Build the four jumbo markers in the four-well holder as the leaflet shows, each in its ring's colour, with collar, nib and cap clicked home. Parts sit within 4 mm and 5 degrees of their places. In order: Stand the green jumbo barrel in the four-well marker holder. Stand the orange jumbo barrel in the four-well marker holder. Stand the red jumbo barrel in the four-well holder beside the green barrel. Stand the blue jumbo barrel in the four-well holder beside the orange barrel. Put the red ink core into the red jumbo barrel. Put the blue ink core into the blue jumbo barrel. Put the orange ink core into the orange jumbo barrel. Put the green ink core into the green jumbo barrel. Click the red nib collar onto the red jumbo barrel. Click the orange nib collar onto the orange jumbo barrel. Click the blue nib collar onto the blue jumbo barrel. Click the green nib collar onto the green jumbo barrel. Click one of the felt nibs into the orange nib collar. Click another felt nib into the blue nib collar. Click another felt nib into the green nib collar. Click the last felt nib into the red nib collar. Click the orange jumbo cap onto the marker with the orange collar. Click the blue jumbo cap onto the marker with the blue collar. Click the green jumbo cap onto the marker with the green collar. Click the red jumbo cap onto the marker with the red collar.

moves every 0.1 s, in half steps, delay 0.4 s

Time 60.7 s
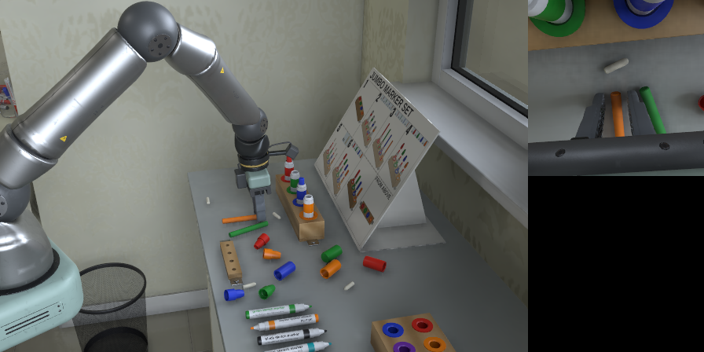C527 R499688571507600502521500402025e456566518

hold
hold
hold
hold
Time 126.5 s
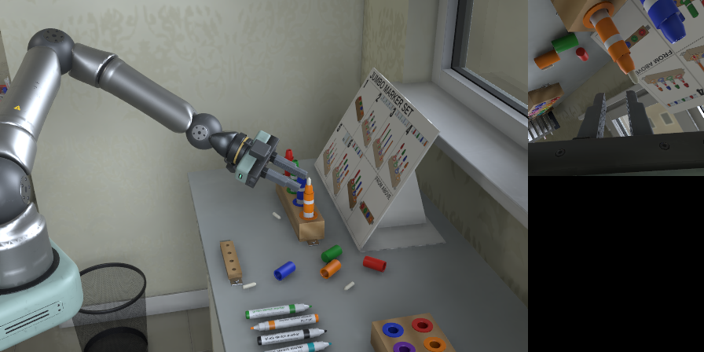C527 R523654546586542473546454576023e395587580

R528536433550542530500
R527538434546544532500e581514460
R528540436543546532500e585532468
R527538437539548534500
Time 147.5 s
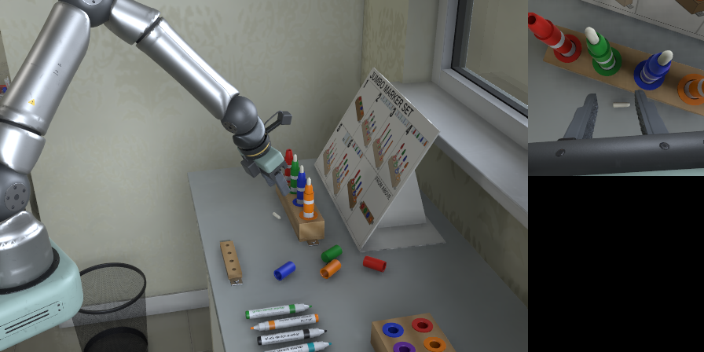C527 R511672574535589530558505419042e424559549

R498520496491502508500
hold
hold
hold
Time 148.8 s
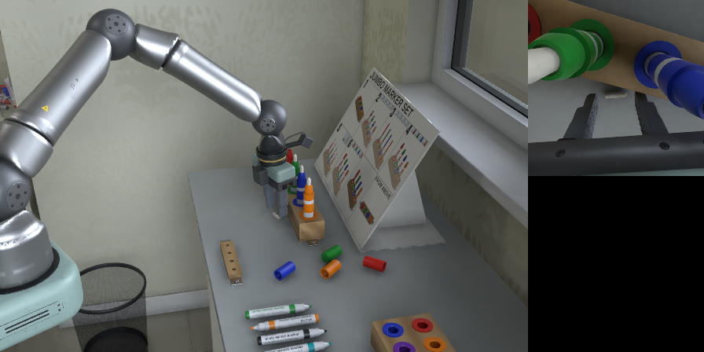C527 R509685572506600504554500416042e429580565

hold
hold
R500500500500500500460
R500500500500500500460
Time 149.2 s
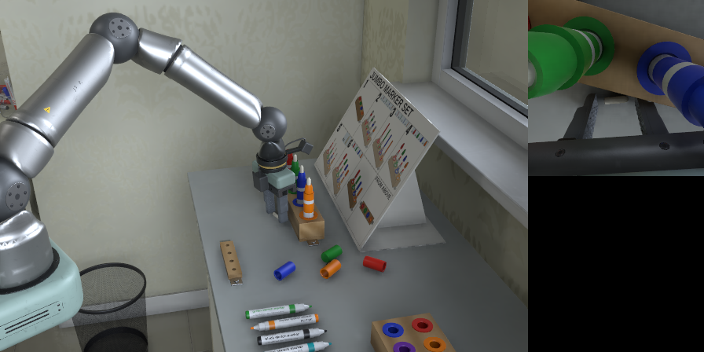C527 R509689572506600504554500416042e430581566

R500500500500500500472
hold
hold
hold
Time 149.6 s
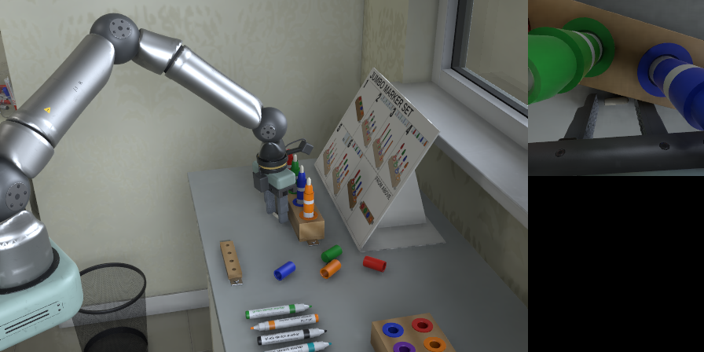C527 R509689572506600504554500416028e430581566

R500496500
R497490500500494500500
R490484502500478500500
R481482505500462500500
R471488507500450500500
R464496510500444500500
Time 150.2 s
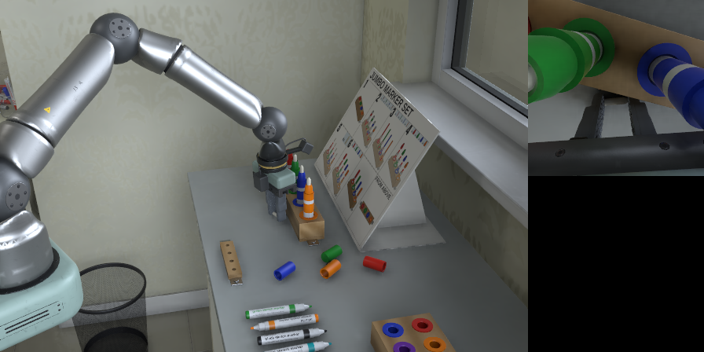C527 R509689572506600504554500416027e430581566

R472506506500454500500
R483514505500470500500
R493518502500486500500
R499514502
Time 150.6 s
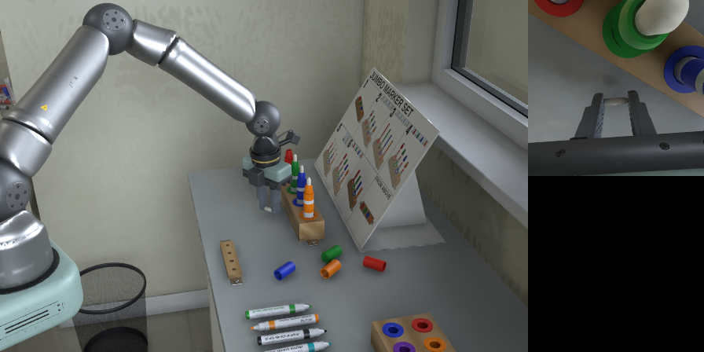C527 R504686573505600506578500437027e428576563

R500508500
hold
R500500500
hold
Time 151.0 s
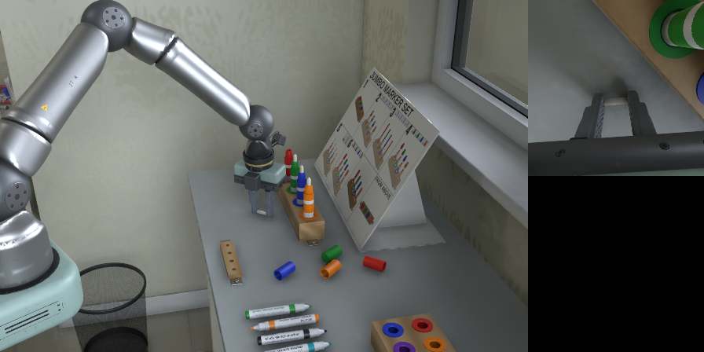C527 R501689574503600506589500454027e428574562

R500500500500500500515
hold
hold
hold
hold
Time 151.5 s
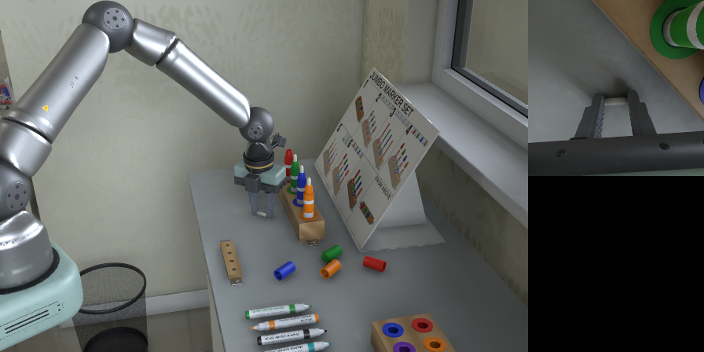C527 R501689574504600506589500453027e429574562

hold
R500492500500492500500
R501484498500484500500
R501482498497468500500
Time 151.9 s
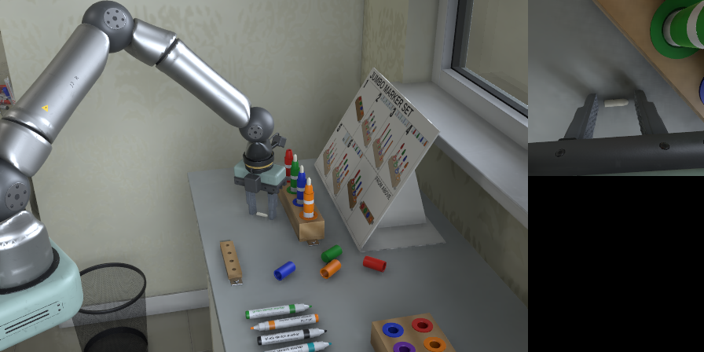C527 R501689574504600506589500453042e429574562

R501484498497450500500
R503484497497438500500
R505484494497434500500
R504486495497432500500
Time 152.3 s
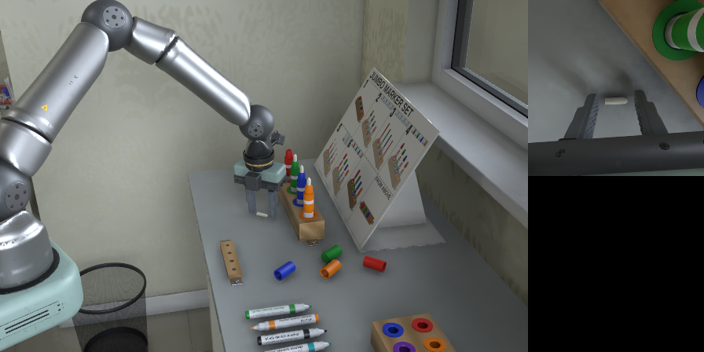C527 R501688574503600507591500459042e429573561

R505486497500432500500
R505488497500432500500
R505490497499430502480e513496487
R505494497499432502500e506504499
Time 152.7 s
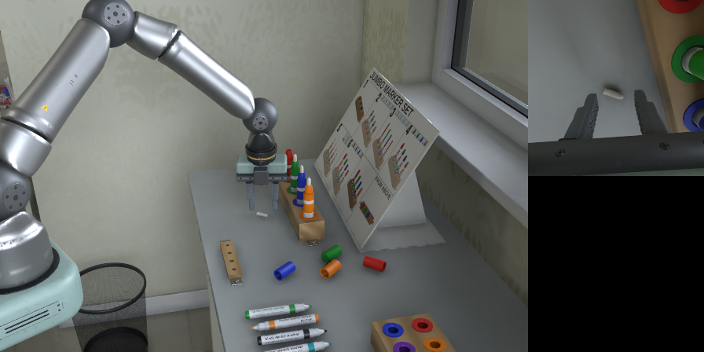C527 R501684573501600505600499503042e431570557

R503498497502434501500
R501500498502442501500
R503500497500454500500
R500504500500470500500
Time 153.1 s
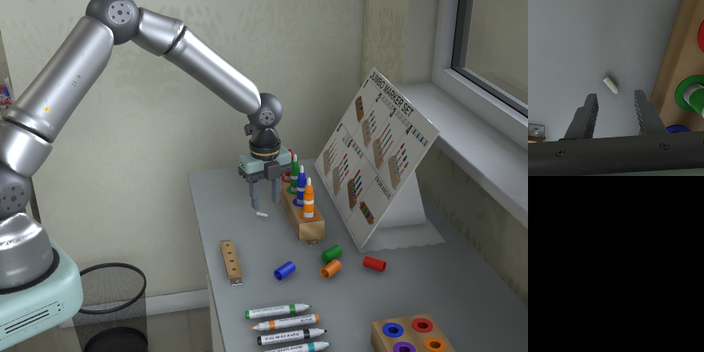C527 R503681572498600504584500554040e434568552

R501506498502484501500
hold
hold
hold
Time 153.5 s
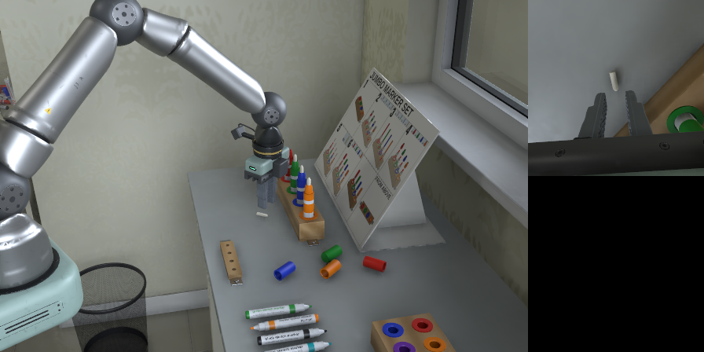C527 R503681572496600503553500585022e436568550

R499512502
R499522502498500499500
R499526502
R499526502
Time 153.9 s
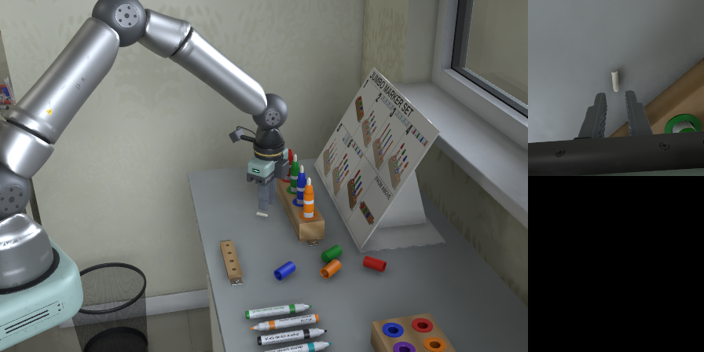C527 R503682572495600503547500588022e437568550

R499522502
R500514500
R500508500
R500506500
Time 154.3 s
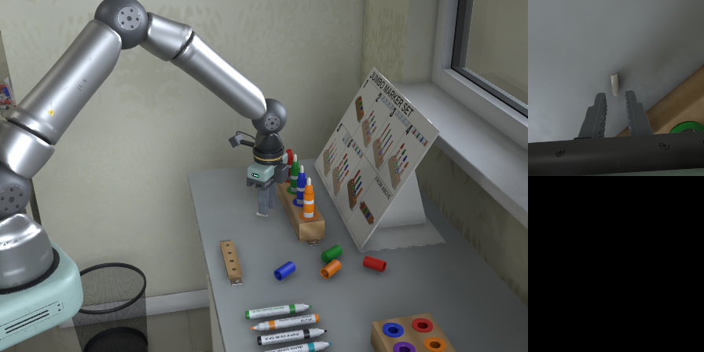C527 R503686572496600502547500588022e438570551

hold
hold
R498500499500500500478
hold
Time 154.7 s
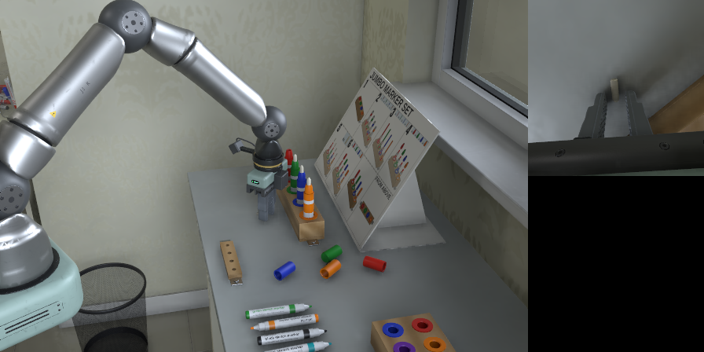C527 R503689572496600502547500588022e439572552

hold
hold
hold
hold
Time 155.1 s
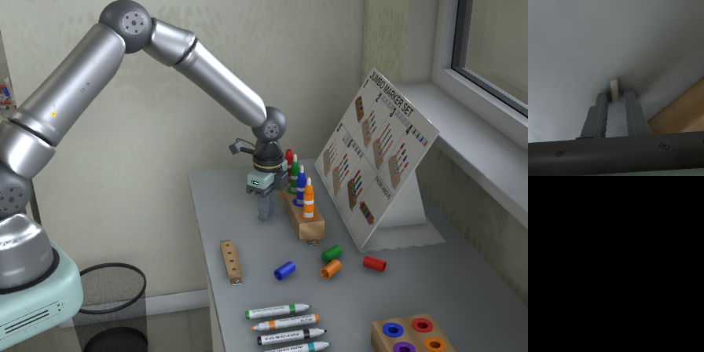C527 R503690572496600502547500588019e439572552

R502490501
R502476504501498493500
R507460511504490475500
R512448517507482457500
R516440525507476444500
R518438532504474437500
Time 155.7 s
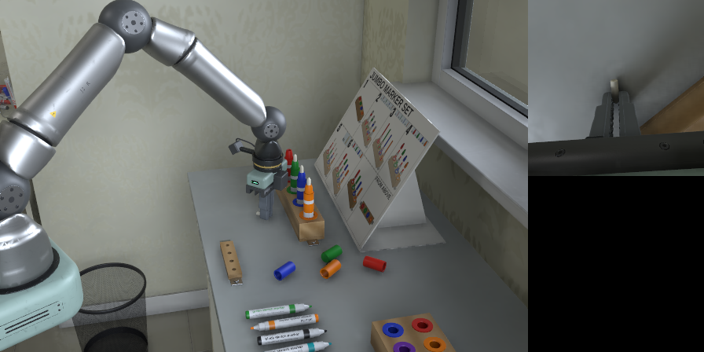C527 R503689572496600502547500588006e439572552

R521436537501474434500
R526434544498476432500
R528434548495478432500
R527438547494480431500e416534566
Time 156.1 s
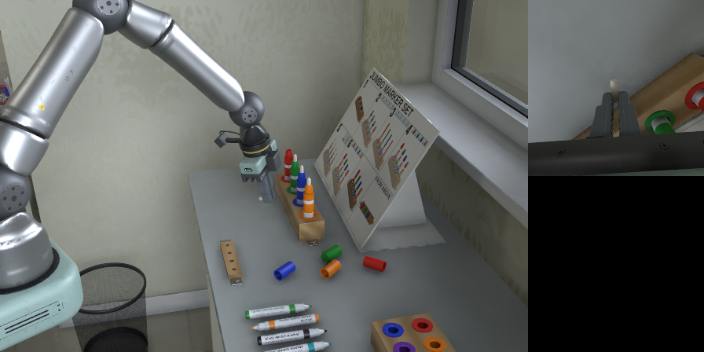C527 R505678576524597508533484593006e427561549

R526444544489484430500e419560579
R526450541488488429500e417592595
R522460540487490430500e417624600
R517472534485494432500e429644592
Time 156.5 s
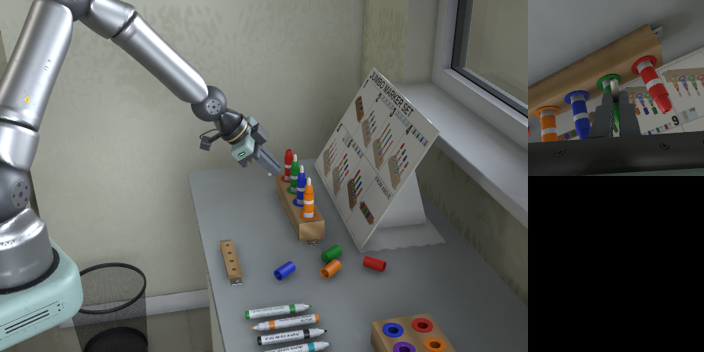C527 R511664585566573516504476597006e409558556

R511486524490496446500e452630567
R509498515493498464500e472602542
R505506507497500482500e488560521
R502510504
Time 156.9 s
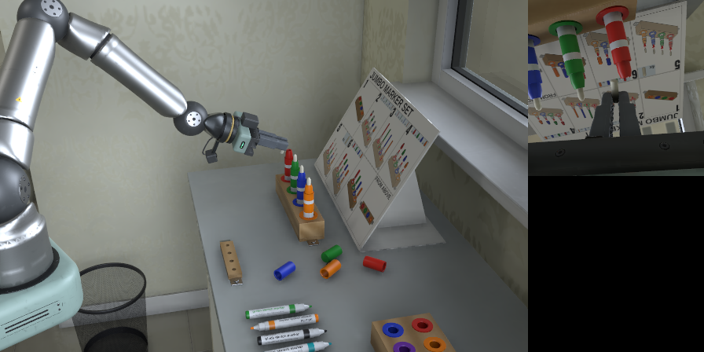C527 R515653593590538520485486598006e392576574

R503506500
R501506498
hold
hold
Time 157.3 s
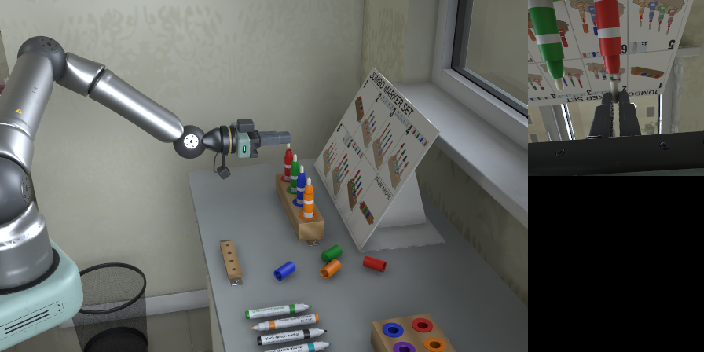C527 R517651598598505521479500598006e385597584

hold
R500502500
R498504499
R498506499
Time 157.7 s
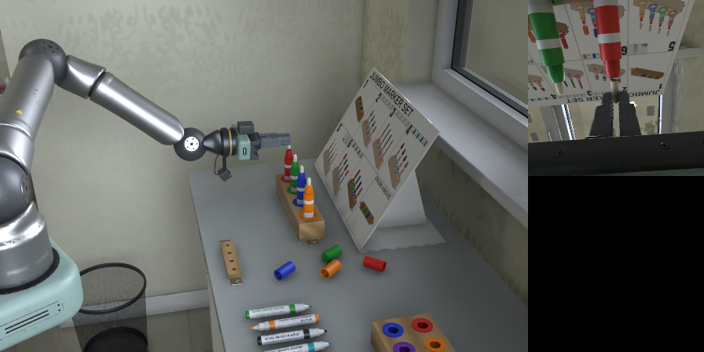C527 R518652598598505521479500598006e385598585

R500508500
R500508500
R500508500
R500508500
R500508500
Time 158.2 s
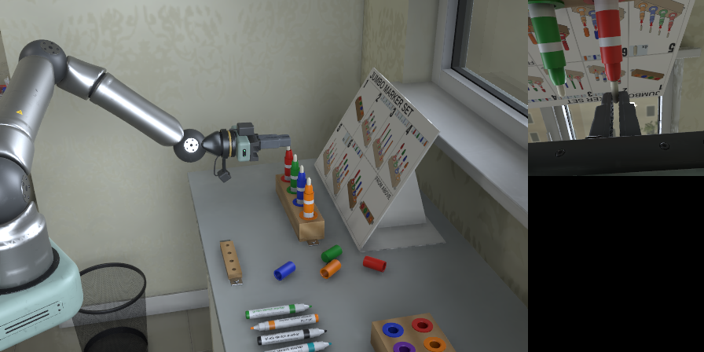C527 R517653598598505521479500598006e385599585

R500508500
R500508500
R500508500
R500512500500500500500
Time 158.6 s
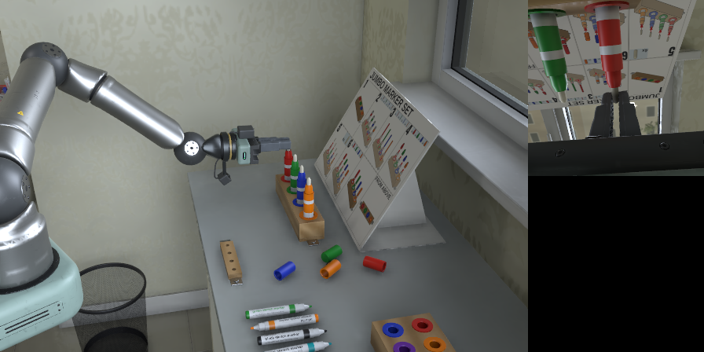C527 R517655598598505521479500598006e385600585

R500514500
R499518502
R502500501500500500500
R500500500499500502500
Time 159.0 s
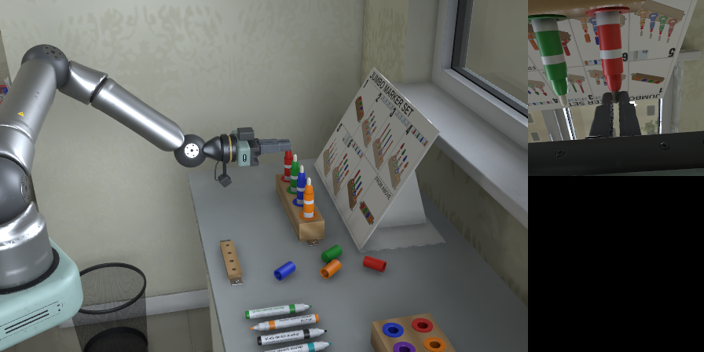C527 R517655598598504521479500598006e385602586

hold
hold
hold
hold
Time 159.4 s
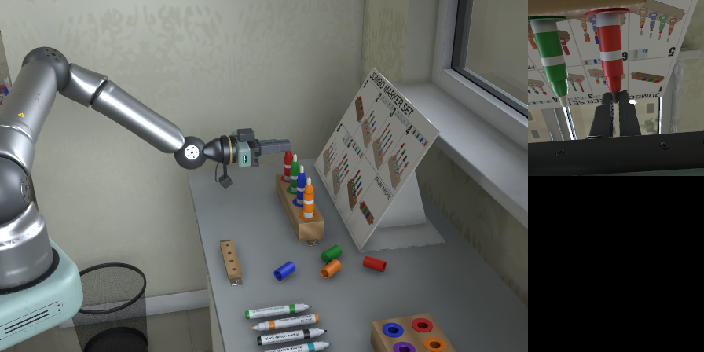C527 R518656598598503521479500598006e385603586

R499502502500500503517
hold
R500502500499500502500
hold
hold
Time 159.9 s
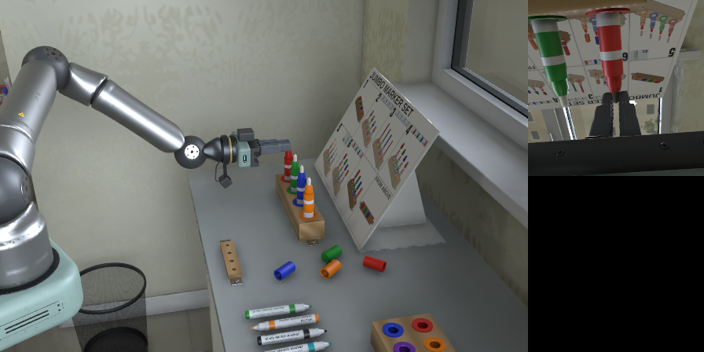C527 R518656598598503521479500598006e385603586

hold
R497496497
R494490495505502504500
R493482484516504518500
R494476469529506531514
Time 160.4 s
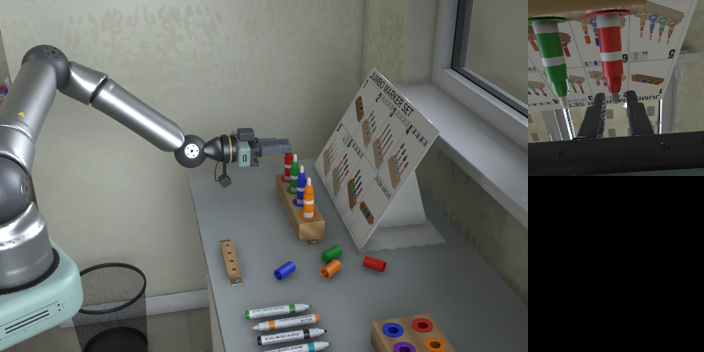C527 R517656598598505521479500598023e385602586

R500474459539512541500
R503482454544518548500
R511484445547522550500
R514488437547526550500
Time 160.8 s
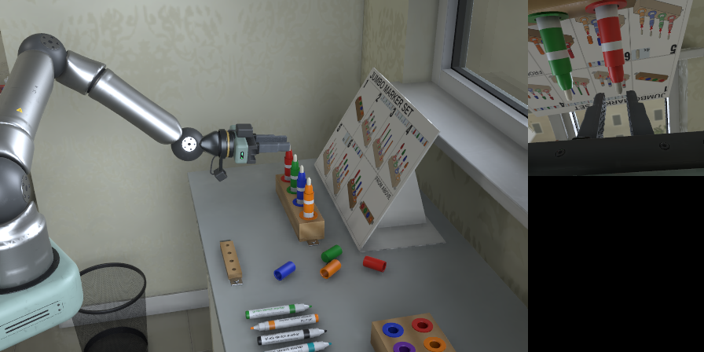C527 R516653596597512519482490598029e386595583

R517492431542532549500
R519496425541534548500
R521502419539538547500
R524506412535544546500
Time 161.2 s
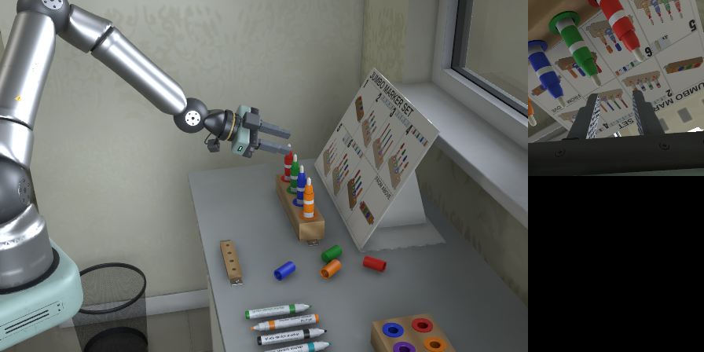C527 R517649586592537515502458591037e397567567

R525514415531546545500
R526520413529548544500
R526526410525552543500
R526532413520556542500
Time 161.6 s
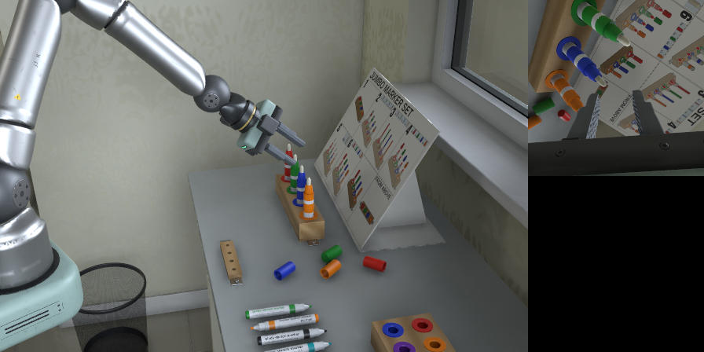C527 R522648567574567508549439563037e408553550

R525540418517558539500
R523544421514558540500
R520548427510560539500
R518550433504562537500
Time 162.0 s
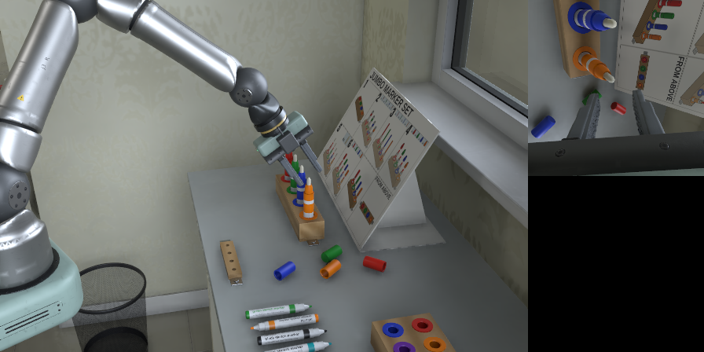C527 R528653547549587500585452524037e418557551

R516556441500562536500
R514560447497560533500
R511564458494550526500
R506562467493536518500
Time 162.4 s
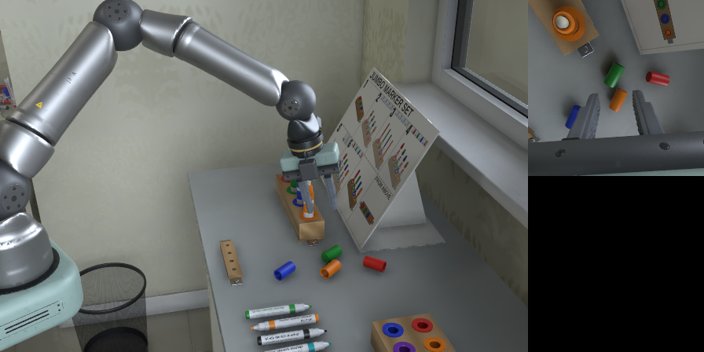C527 R533663530519598493595480478037e437571553

R505544478495520509500
R503524490
R500510497500500500500
hold
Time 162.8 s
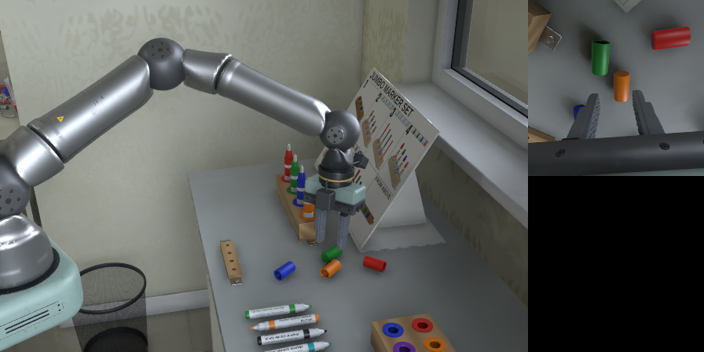C527 R535675520494599488582498443037e455590550

hold
hold
hold
R500510500
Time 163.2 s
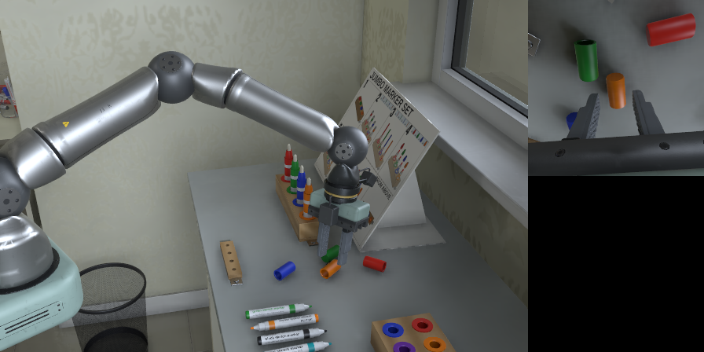C527 R536682517489598486577500436037e460596548

R500522500
R500526497
R498524496
R497520497
R498514499
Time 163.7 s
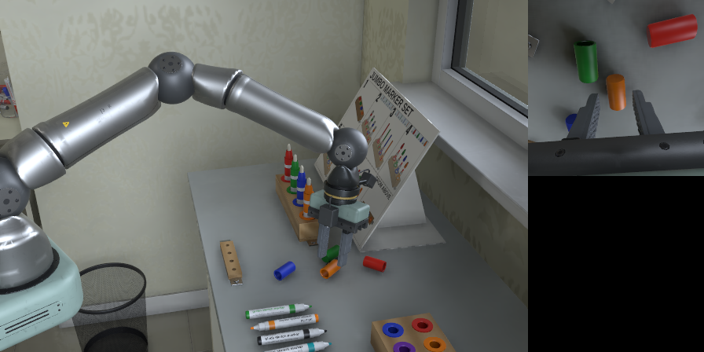C527 R536682517489598486577500436037e460596548

R498508499
R500504500
hold
R500500500
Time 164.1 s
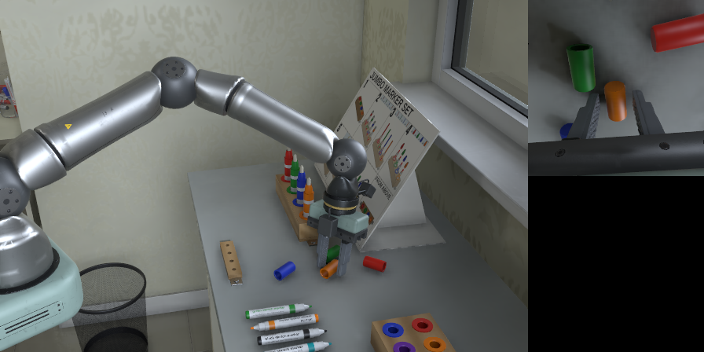C527 R536688516489598486577500436037e461599548

R500500500500500500463
hold
hold
hold
hold
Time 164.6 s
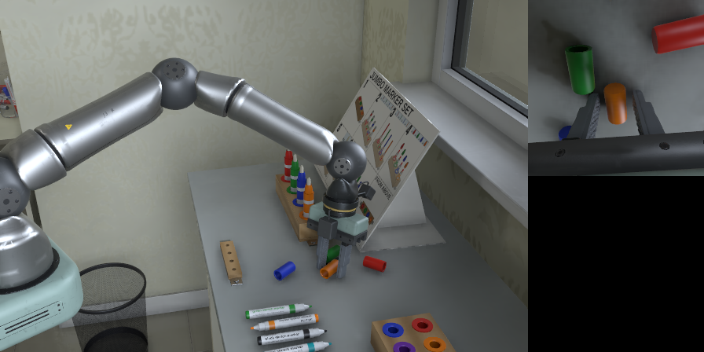C527 R536689516489598486577500436037e461599548

hold
R499490502501500498500
R499476504505500497500
R497456516517502483500
R496440530532504467500
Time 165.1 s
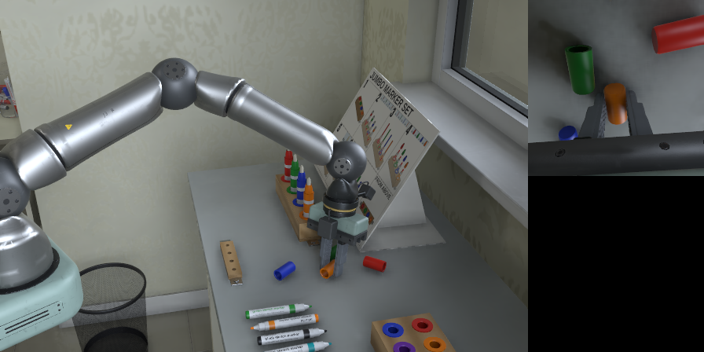C527 R536689516489598486577500436022e461600548

R491426549542506454500
R488420562547506451500
R486416576550506450500e424380454
R486418578550506453500e430398447
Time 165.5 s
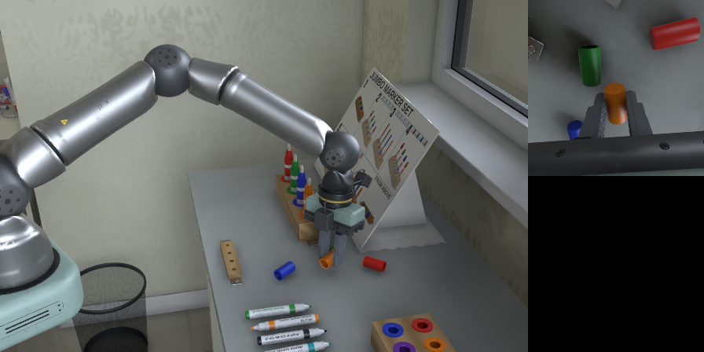C527 R536684518495600493577499436022e458593548

R486428576544504458500e445424451
R487440564540504463500e460450463
R489452558540504466500e475472480
R492458552540502466500e488492498
